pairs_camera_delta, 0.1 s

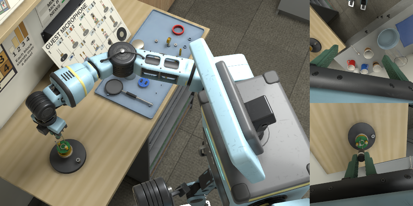R -361 109 1349, -1 49 87, 86 44 -24, 16. L -8 306 987, -1 49 87, 24 85 -48, 110. Base. Camera 1464, 1 -49 -87

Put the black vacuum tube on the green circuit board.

R: position x=-1 y=+14 z=+23 grip=-16 | L: position x=+0 y=+0 z=+0 | base forward=+0 left=+0 turn_left=+0.0
